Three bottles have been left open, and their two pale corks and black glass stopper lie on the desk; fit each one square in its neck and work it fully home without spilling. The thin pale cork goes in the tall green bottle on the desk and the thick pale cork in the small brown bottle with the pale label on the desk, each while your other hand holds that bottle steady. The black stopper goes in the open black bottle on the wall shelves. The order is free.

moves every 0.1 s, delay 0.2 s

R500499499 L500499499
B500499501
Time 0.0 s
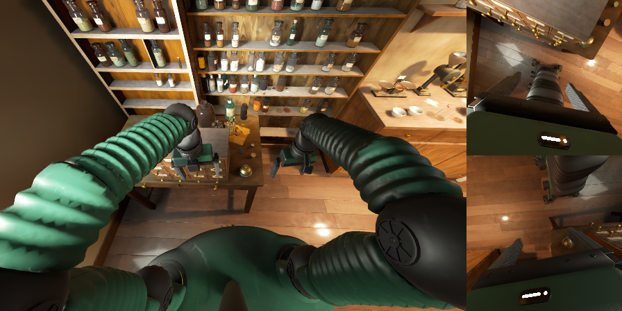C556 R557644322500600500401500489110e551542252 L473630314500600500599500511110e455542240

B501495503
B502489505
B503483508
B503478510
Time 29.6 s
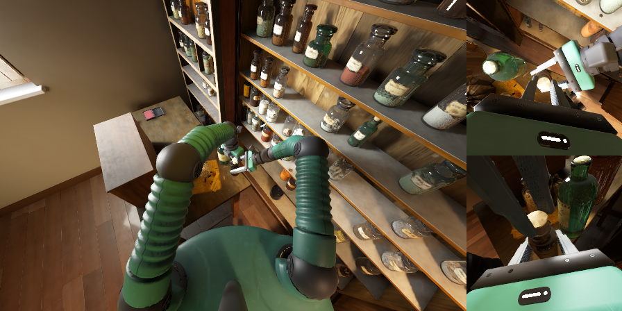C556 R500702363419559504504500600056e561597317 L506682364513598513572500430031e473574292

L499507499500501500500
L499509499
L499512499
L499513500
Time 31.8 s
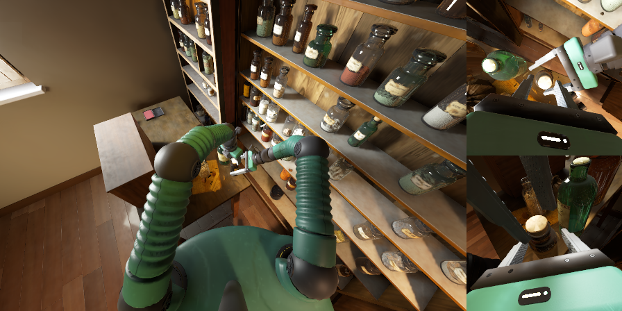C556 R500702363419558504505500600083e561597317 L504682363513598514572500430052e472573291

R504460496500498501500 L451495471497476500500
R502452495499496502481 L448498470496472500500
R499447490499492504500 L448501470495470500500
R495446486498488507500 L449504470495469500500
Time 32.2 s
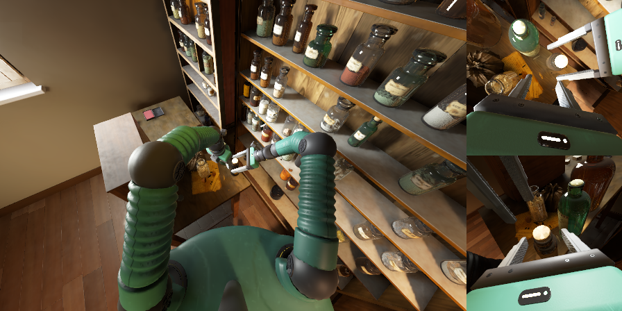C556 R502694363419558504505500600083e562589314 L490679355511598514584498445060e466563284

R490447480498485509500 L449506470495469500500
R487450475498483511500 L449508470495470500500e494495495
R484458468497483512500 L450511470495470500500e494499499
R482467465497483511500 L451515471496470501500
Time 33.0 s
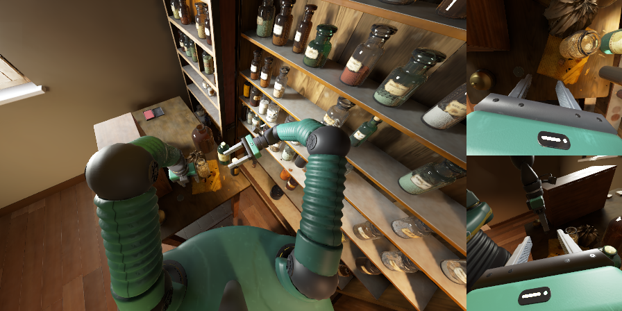C556 R494656345413538468466501594064e561578309 L446687330502600506593496536060e458557279

R498504494499497502500 L475526484497480501500
R499501497 L484519488498486501500
L492510493
L497504497500498500500
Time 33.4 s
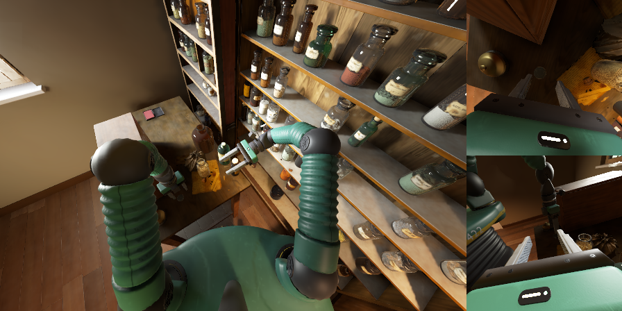C556 R491659339415531458456500590064e560583311 L433698322501600501576499566060e452564286

hold
hold
hold
hold
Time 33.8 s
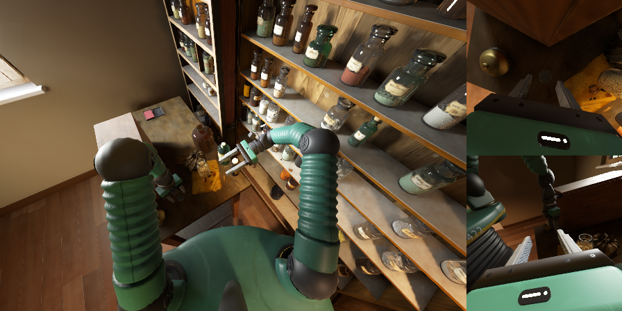C556 R491659338415530458456500590064e560583312 L430703320500600500569500572060e451566289

hold
L501499499
L502499499
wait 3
L500503500
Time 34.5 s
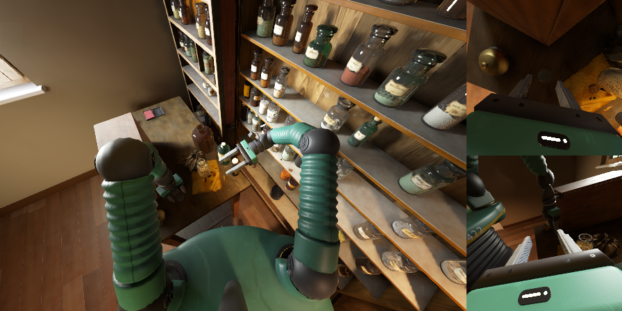C556 R491659338415530458456500590064e560583312 L430703320500600500569500572060e451566289

L500508500
L500515500
L500519500501499501500
L500517500
L501512500
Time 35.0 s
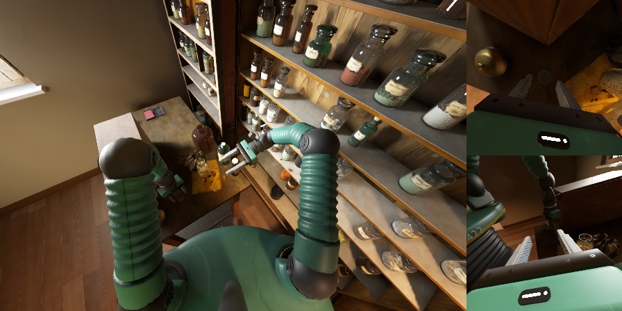C556 R491659338415530458456500590064e560583312 L430707321500600500569500572060e450568291

L500507500
L500503499
hold
hold
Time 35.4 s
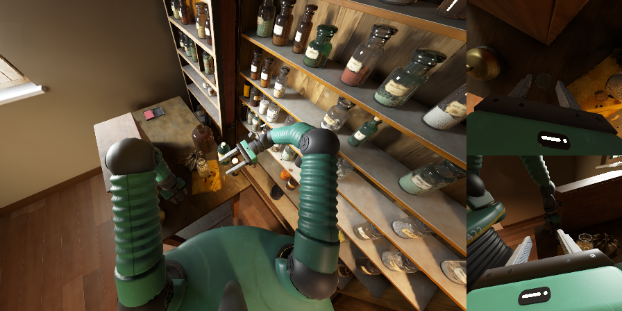C556 R491659338415530458456500590064e560583312 L431713321499600500569500573060e448572294

hold
L500499499500500500464
hold
hold
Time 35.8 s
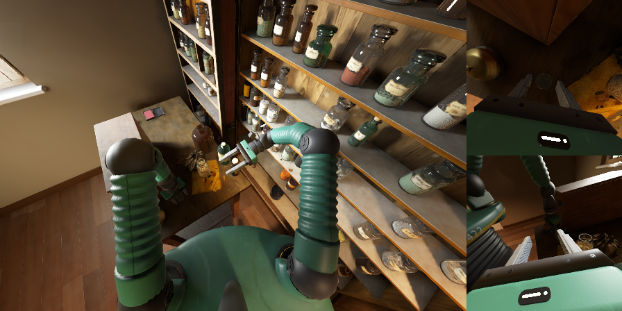C556 R491659338415530458456500590064e560583312 L431713321499600500569500573059e448573294

hold
hold
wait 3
L502492500
L504484500501501499500
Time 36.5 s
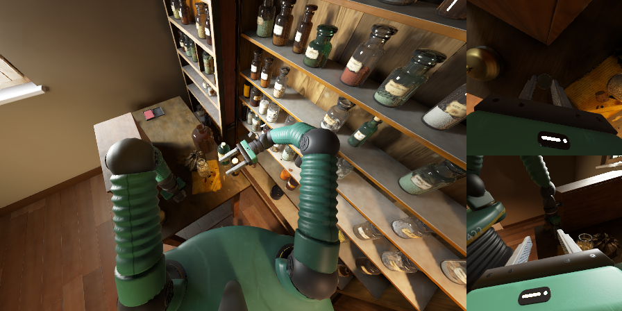C556 R491659338415530458456500590064e560583312 L431713321499600500569500573036e448573294

R500498498 L509472500502503497500
R499499497 L514461500503505495500
R495501495 L521454501505508492500
R490503493 L528451502507511490500
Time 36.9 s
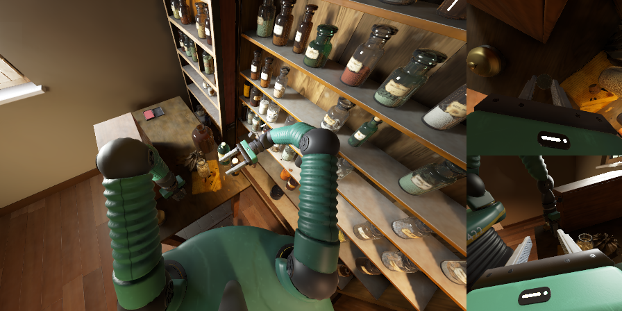C556 R491659338415530458456500590064e560583311 L433705321502600502571497571036e449568290

R483506491501500500500 L533451503508513488500
R478509488 L536453504508513488500
R475511487 L539459504508512488500
R475511486 L540466503507511489500
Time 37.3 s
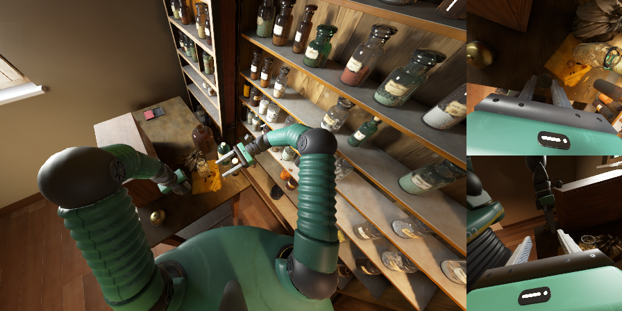C556 R487661336415530458456500590064e558583312 L443688322515598510578482560036e447555275

R476509487 L534476503505509491500
R479508488 L526485502504507494500
R485506492 L515492501
R491503495 L507497500501501498500
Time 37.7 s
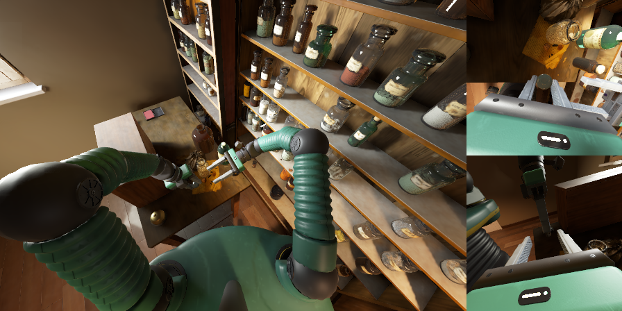C556 R477665331415530458455500589064e554585313 L459674324530594516583466544036e446549264

R496500497
R499499498
hold
hold
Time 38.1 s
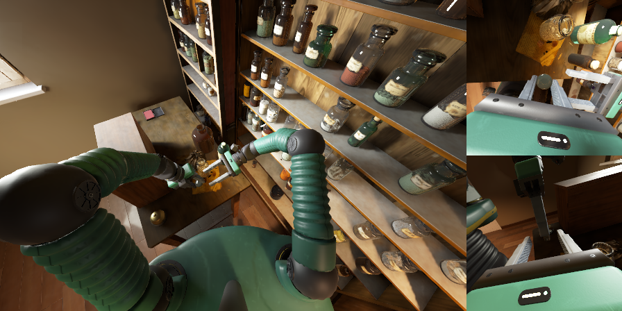C556 R472668329415530458456500590064e552585313 L463672325534592517583462541036e446549263

R496501497
R490503495
R482506492
R477509490
R478509489
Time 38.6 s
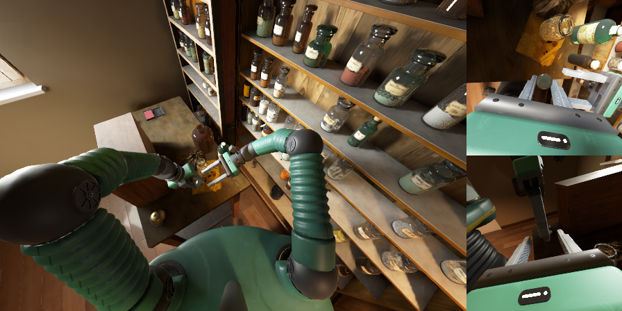C556 R470669328415531458456500590064e551586314 L463672325534593517583462541036e446549264

R483507491
R489504494
R495501496
R498499498
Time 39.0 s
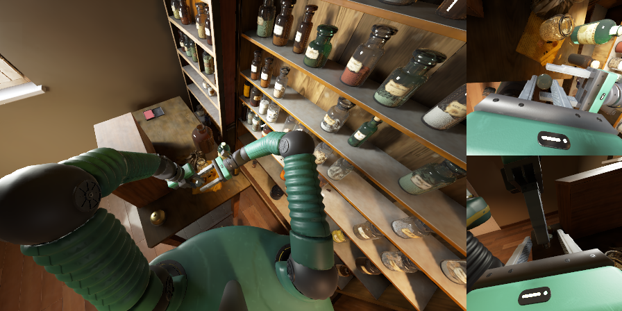C556 R461673324415531458455500590064e548589315 L463672325534592517583462541036e447549264

hold
hold
R501499499501500499460
hold
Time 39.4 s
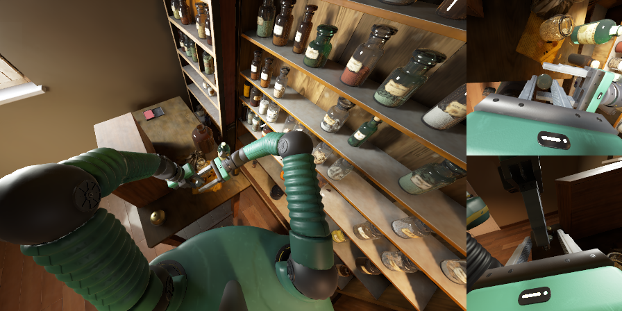C556 R460673324415531458456500590064e547589315 L463672325534592517583462541036e447549264

R501499499500500500500
hold
hold
hold
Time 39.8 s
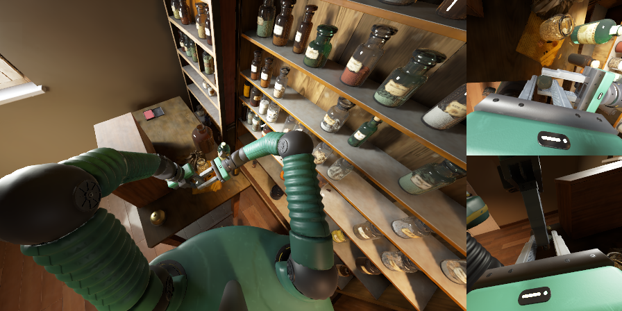C556 R460673324415531458456500590037e547589315 L463672324534592517583462541036e447549264

hold
hold
L500498499500500500518
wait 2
R500498499
